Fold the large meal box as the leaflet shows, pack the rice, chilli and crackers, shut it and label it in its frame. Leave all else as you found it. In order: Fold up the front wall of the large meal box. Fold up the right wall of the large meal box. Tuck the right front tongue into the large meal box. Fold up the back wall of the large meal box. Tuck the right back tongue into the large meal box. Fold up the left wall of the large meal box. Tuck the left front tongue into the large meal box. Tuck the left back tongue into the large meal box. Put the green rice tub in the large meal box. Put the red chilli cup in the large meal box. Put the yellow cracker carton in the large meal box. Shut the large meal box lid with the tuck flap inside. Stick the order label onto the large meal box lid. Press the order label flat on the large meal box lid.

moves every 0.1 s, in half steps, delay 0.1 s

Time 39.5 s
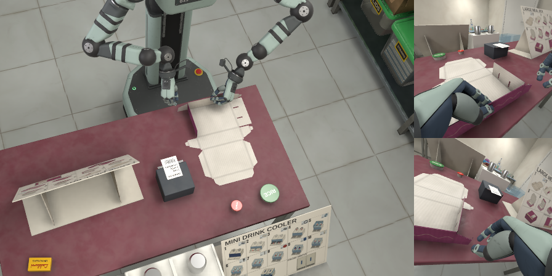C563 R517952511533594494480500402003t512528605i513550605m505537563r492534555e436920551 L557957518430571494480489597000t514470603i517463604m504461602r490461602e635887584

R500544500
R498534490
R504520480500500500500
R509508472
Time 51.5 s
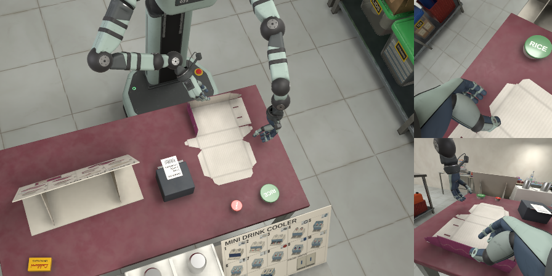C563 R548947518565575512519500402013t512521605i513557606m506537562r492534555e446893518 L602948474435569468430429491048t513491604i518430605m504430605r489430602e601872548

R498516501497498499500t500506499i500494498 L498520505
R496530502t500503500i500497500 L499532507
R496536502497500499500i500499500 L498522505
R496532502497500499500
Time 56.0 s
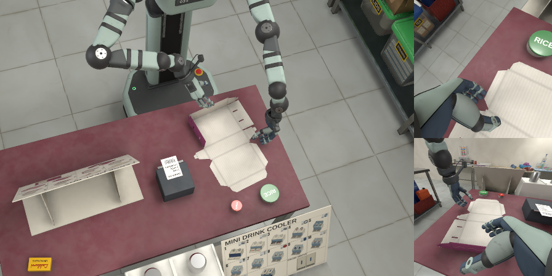C563 R549938513562574527523515404073t513498605i518583606m503584605r490582602e446880512 L602953474435569467430429491048t513491604i518430605m504430605r489430602e597875547

R497508495492488497500t500511500i500490500m500489500r500489500
R497508495492490497500t500512500i500489500m500489500r500489500
R497508495494490496500t500512500i500489500m500488500r500489500
R499508494494488496500t500510500i500489500m500488500r500493500
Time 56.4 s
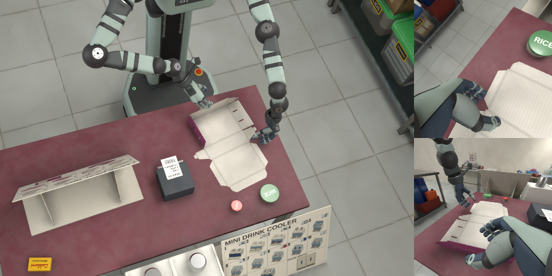C563 R548940511561574529532510406047t513510605i518570606m503571605r490568602e444881514 L602953473435569467430429491048t513491604i518430605m504430605r489430602e597875547

R499510494492488497500t500501500i500499500m500499500r500497500
R497510495492488497500t501512497i500492498m500496499r500496500e493514508
R497508495494488496500t500500499i500497500m500498500r500498500
R498508496494488496500t500501500i500498500m500499500r500497500
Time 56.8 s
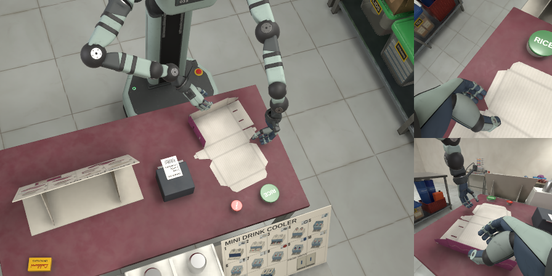C563 R548942510560574530541504409031t513518605i518562605m503563605r490561602e442883516 L601953473435569467430429491048t513491604i518430605m504430605r489430602e597875547

R500508496492488497500t501512497i500492498m500495499
R499508494492488497500t500499501i500499500m500498500
R499508494494488496500t500504499i500496499
R498510496495488498500t499493502i500504502
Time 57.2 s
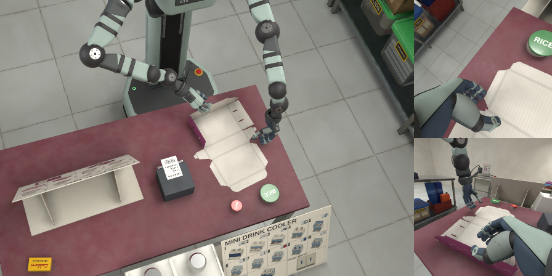C563 R548944508559574532549499413016t514527603i518554604m503558605r490558602e441884516 L601953474435569467430429491048t513491604i518430605m504430605r489430602e597875547

R497508495492488497500t499496501i500502501
R497508495492488497500m500499500
R497508495495488498500
R501508497495490498500
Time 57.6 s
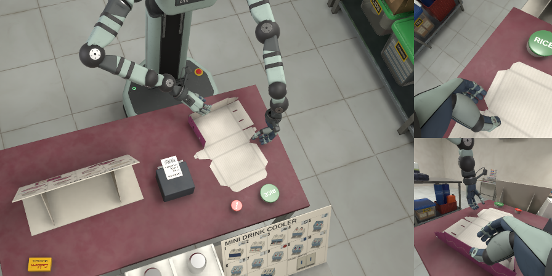C563 R547946507557574534557493418024t512521605i518557606m503558605r490558602e440885517 L602953473435569467430429491048t513491604i518430605m504430605r489430602e597875547

hold
hold
hold
hold
R499514503t500501500i500498500r500499500 L506496517500496500500
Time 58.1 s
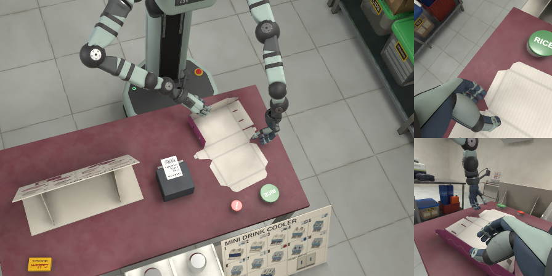C563 R547947506557575535560491421024t512521605i518557606m503557605r490558602e441885517 L602953473435569467430429491048t513491604i518430605m504430605r489430602e597875547

R499530503m500499500r500497500 L510492526498492501500
R502536504502500499500t501508499i500495499m500498500 L510492522498494501500
R503532503t500502500i500498500m500499500r500499500 L505494511
R499522503t500502499i500498499r500499500
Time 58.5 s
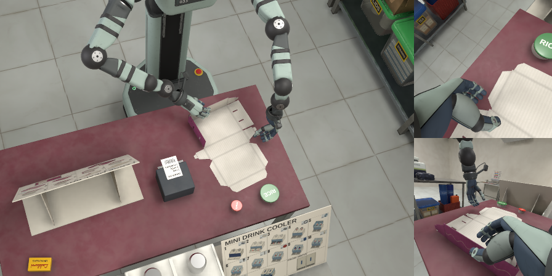C563 R547953506557574535560492421021t513523605i518555606m503557605r490556602e442888517 L603952476436568464430429488048t513491604i518430605m504430605r489430602e607874551

Rt500499500i500501500m500498500
R498500501
Ri500499500m500499500r500498500
Rt500503500i500496500m500496500r500495500
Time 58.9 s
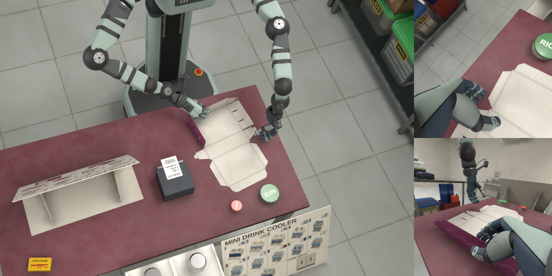C563 R547956506557574536560492421017t513524604i518554605m504555605r490555602e443889517 L603952476436569465430429488048t513491604i518430605m504430605r489430602e607874551

Rt500504500m500495500r500495500
Ri500496500r500495500
Rt500503500i500496500m500495500r500495500
Rt500503500i500496500m500495500r500495500
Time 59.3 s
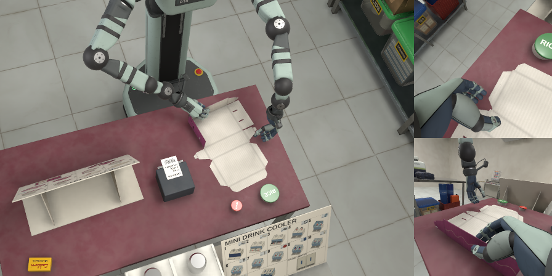C563 R547956506557574536560492421010t513527604i518550605m504550605r490550602e443889517 L603952476436569465430429488048t513491604i518430605m504430605r489430602e607874551

Rt500503500i500496500m500495500r500495500
Rt500503500i500495500m500495500r500495500
Rt500504500i500495500m500495500
hold
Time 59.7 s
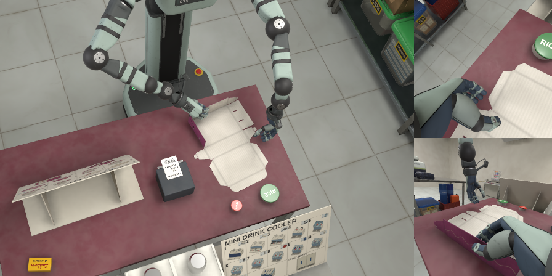C563 R547956506557574536560492421002t513531604i518546605m504545605r490544603e443889517 L603952476436569465430429488048t513491604i518430605m504430605r489430602e607874551

Rt500501500i500499500m500499500
Rt501513495i499492497m500497498r500496500
Rt503526486i498484492m501493495
Rt505535478i498479487m501490493
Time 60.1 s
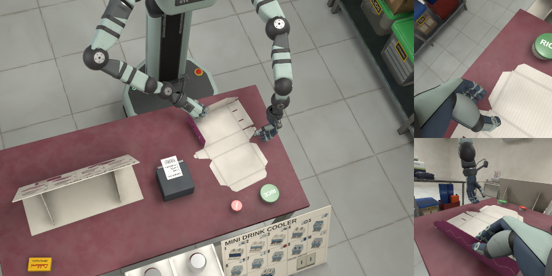C563 R547955506557574535560492421000t513532604i518544606m503543605r490542603e443889517 L603952476436569465430429488048t513491604i518430605m504430605r489430602e607874551

Ri498479488r501493496
R499492507500502500500t504533480i497479488m500490495
R500488513500506500500r502493496
R501490517500508500500r502494497
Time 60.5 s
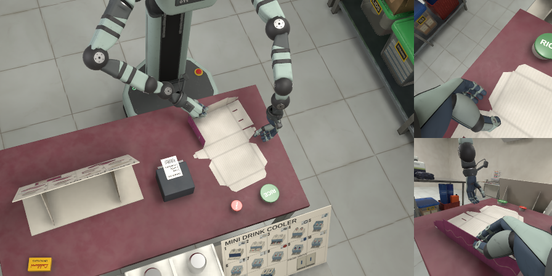C563 R547955506557574535560492420000t514534603i518543605m503541604r489539602e443889517 L603952476436569465430429488048t513491604i518430605m504430605r489430602e607874551

R501494522500508500500r502495498
R502496523500510500500
R501496522503510501500
R501496522503510501500
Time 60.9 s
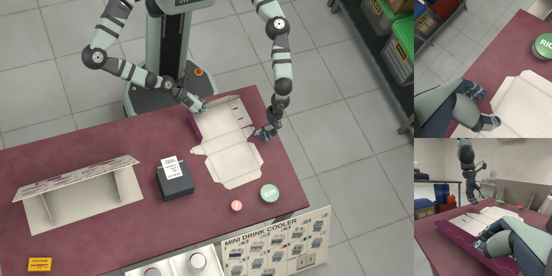C563 R547954510559574531555491417000t515534604i518542605m507541605r490538602e442890518 L603952476436569465430429488048t513491604i518430605m504430605r489430602e607874551

R501496522500510500500
R501494522500510500500e499514507
R502488514503508503500e499506503
R504474505509504505500
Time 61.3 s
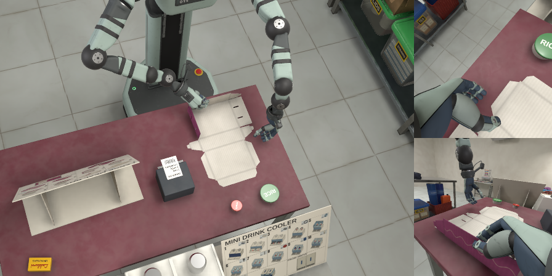C563 R548953514561574527548492413000t515534604i518542605m507541605r490538602e441892519 L603952476436569465430429488048t513491604i518430605m504430605r489430602e606874551

R505460496511502506500
R505454491514500507500
R504452489514500507500
R506452489512500508500m498490494
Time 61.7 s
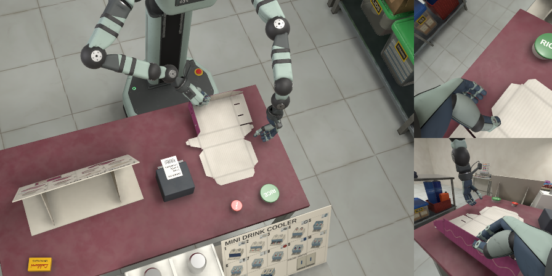C563 R549946514559574532546501411000t515534604i518542605m507541605r490538602e441887517 L603952476436569465430429488048t513491604i518430605m504430605r489430602e607874551

R505456491512500508500
R503472497509500505500
R500490500m501492495
hold
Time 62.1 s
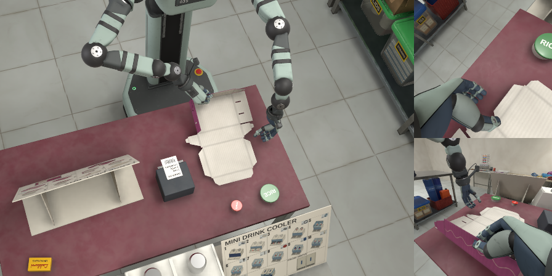C563 R549937511556574538546511412000t514534604i518543605m503540604r490538602e443879513 L603952476436568465430429488048t513491604i518430605m504430605r489430602e607874551

Rm502493496
hold
hold
L500498509
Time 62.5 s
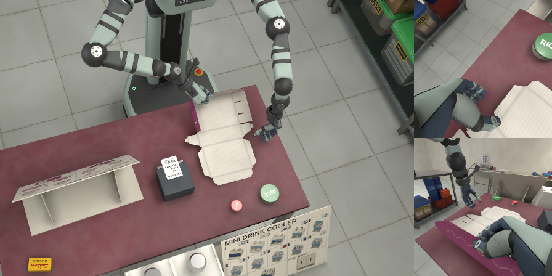C563 R549937511556574538546511412000t514534604i518543605m504541605r490538602e443879513 L603952476436569465430429488048t513491604i518430605m504430605r489430602e607874551

hold
hold
hold
R501496502495500498500 L486512504
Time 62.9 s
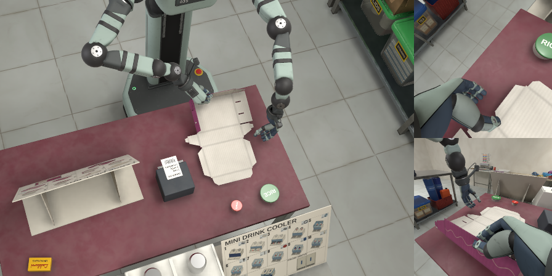C563 R549937511556574538546511412000t514534604i518543605m505541605r490538602e443879513 L603952477436569465430429488048t513491604i518430605m504430605r489430602e608874552

R499496503489500494500 L475526503500502500500
R499496503486500493500t502532480m500492495 L470532501
R499496503488500492500 L473528499500502500500
R499496503 L483516501500502500500
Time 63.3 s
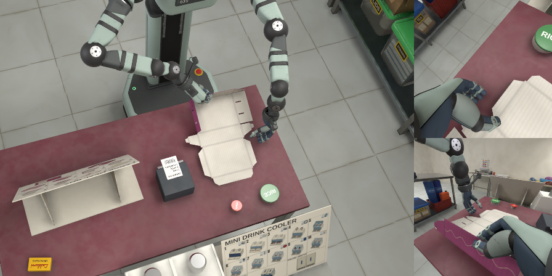C563 R549936511559574532546502411000t515534603i518543605m506541605r490537602e441881515 L598957476436569465430429489048t513491604i518430605m504430605r489430602e603878550

R499498503497500499500m498491495
L501498506
hold
hold
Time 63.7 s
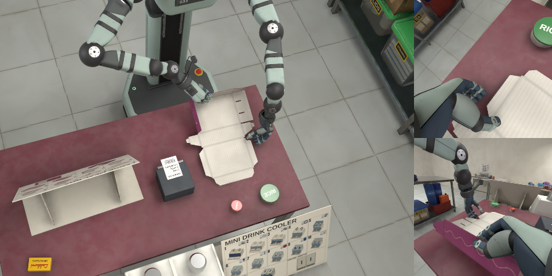C563 R549936511560574531546500411000t515535603i518543605m504541604r490537602e441881515 L597959476436569466430429489048t513491604i518430605m504430605r489430602e602879550

R501498502497500499500i498478487m501493496 L482498499
L464498493
R499500503497500499500 L456498490
R497502503497500497500 L456498491
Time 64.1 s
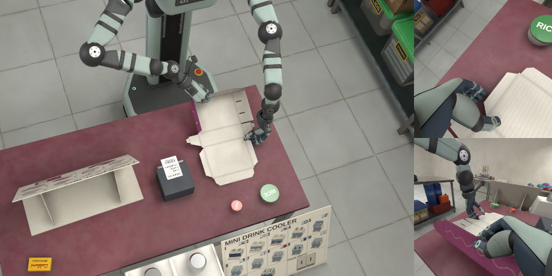C563 R550936511560574530546499411000t514535603i517543605m504541605r490537602e441881515 L594959475436568466430429489048t513491604i518430605m504430605r489430602e599879549

R496512506 L466496494497504499500
R498526510497500499500e500526509 L478492495497508497500
R498542514 L487490495495512498500
R497554517 L494490496495514498500
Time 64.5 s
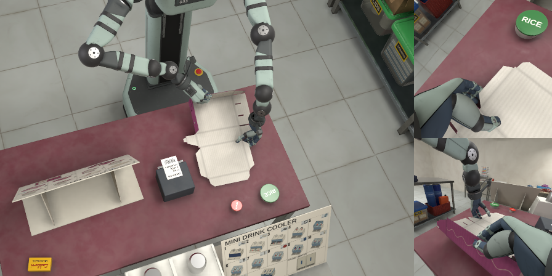C563 R549939512561574529546496411000t515535603i517544605m505541605r491537602e440884516 L586959472435569467429430492049t513491604i518430605m504430605r489430602e593879547

R497552517499500498500 L496488502492514497500
R496546515497500499500 L494484507487516495500
R498532510t501532480m500491495 L495480518479516492500i500501500
R502520508 L492478526474516492500t500498500i500500499m500501500r500501500
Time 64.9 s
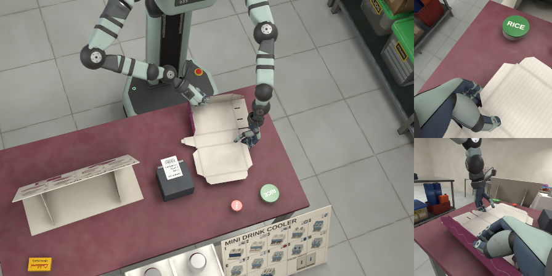C563 R548950515561574528546495411000t514534603i517543605m505541605r490538602e441891519 L585957471434569470427432505049t513491604i518430605m504430605r489430602e599878548

R501516506 L492476530472518491500t500494500i500500499m500505500r500505500
R500514504i498478488m502495497 L487478530472520491500i499500500e566508547
R499508503500500500500 L489482529472522491500t500495500i500501501m500505500r500505500
L494486529472524491500t500496500m500505500r500500499
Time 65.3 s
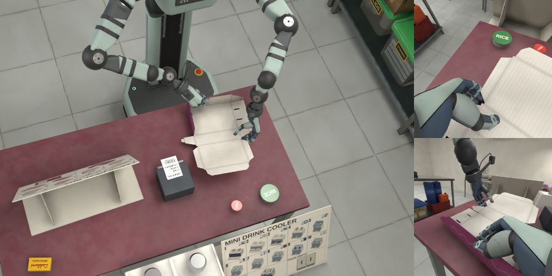C563 R548954516561574527546495412000t514534604i517543605m502540604r490538602e442893520 L584952476434567465424441528044t513487604i518428605m504434605r489433602e617878558

R500500500m502494496 L496490530472524491500t500499500m500501500r500501500
L496492530472524493500t501490498i500508499m500502499r500502500
L496492530474524492500t502480495i500514499m500504498r500503500
L497492528473522490500t503469489i499520497m500509497r500505499
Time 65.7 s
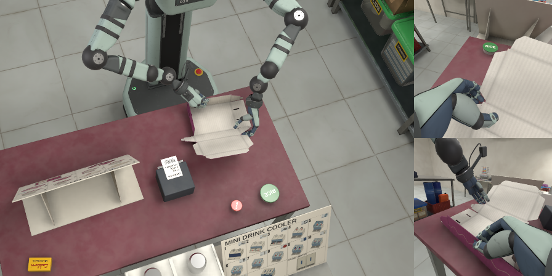C563 R548955516561574527546494411000t514534604i518543605m504541604r490538602e442893520 L583949481433564463428454552038t513483604i518429605m504437605r489433602e627879568

Rm500492496 L497494528471520489500t503472488i499518497m500509498r500506499
L495498527470518487500t502477489i499518495m500512497r500506499
L495500527470518487500t501488495i500514496m500511498r500505499
L494498525468518488500t500496500i500510497m500508499
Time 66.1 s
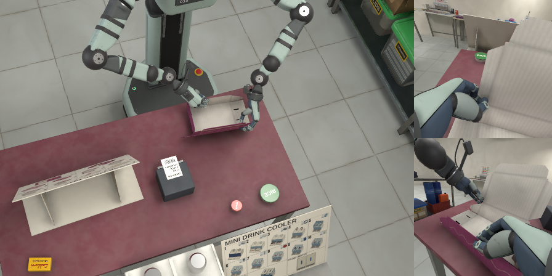C563 R548955516561574527546495411000t514534604i518543605m505541605r490538602e442893520 L582948487432562460434474570000t516454594i517447603m504446603r490439602e633881577

L494500525468516488500t499501502i501506498m500505500r500502500
L495500527468516488500t499506505i500503500m500503501r500500501
L496504524469516490500t499508505i500501500m500502501e500534524
L498510519469516490500t499508505i500500501
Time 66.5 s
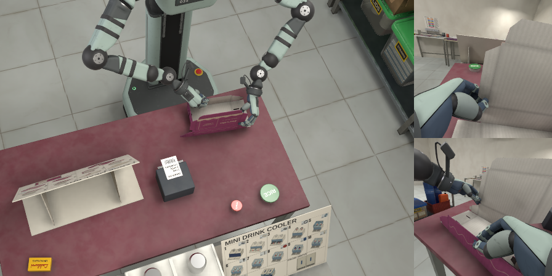C563 R548955516561574527546495411000t514534604i518543605m506541605r491537602e442893520 L581949492433559455443498582000t515456597i517448604m503449604r490442601e636885583

L499516516467518491500t499507503m500503500
L498520514468518493500t499509503i501497501m500499500
L496522511469518495500t499504502r500504500
L496524511472516495500t499501502i500499500
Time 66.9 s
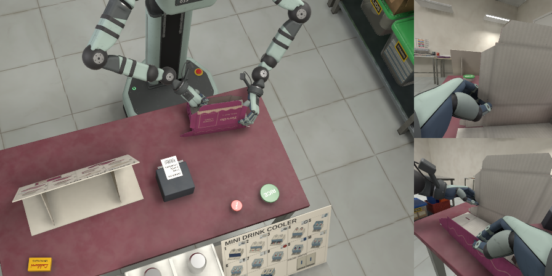C563 R548955516561574528546495411000t514534604i518542605m506540605r491536601e442893520 L582951494431552450454521586006t513465603i517444605m503448605r490441602e634892586

L495522509482512495500t500499501m500500501r500504500
R502498499499500498500 L495514503492506497500t500497500m500500501r500505500
Rm498492495r500498499 L495508498t500497500i500503499m500501500r500499500
L495508498500500500500t501493497i500507498m500502499r500501500
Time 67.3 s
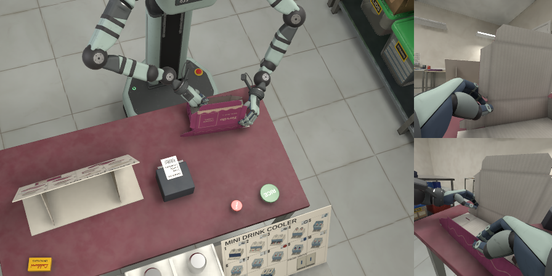C563 R548955516561574527546494411000t514533604i518542605m506540605r491536601e442893520 L582954495429547448462537585011t512466604i518440606m503446605r490445602e631898586

L497506497500500500500t502482492i499514497m500506498r500503499
Ri498479488m498491494 L496506495500502500500t504472483i499521493m500509496
L495508498494502496500t504473482i499522492m500509496r500505498
L495512503486500493500t503481487i499520492m500508497r500504499
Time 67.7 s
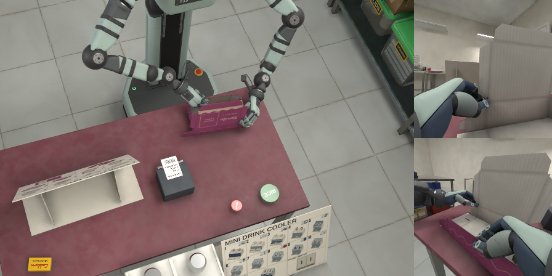C563 R548955516562574527546494411000t514533604i518542605m506540604r490536601e442893520 L582954494429546447462538584000t514453599i518445605m503450603r489448602e630899585

Ri498479488m501496498 L495514504481500491500t504482487
Rm501498500 L494514505481502491500t504486490
L494514505489502494500t505486489r501502500
Rm501495497 Lt505485489m501507497
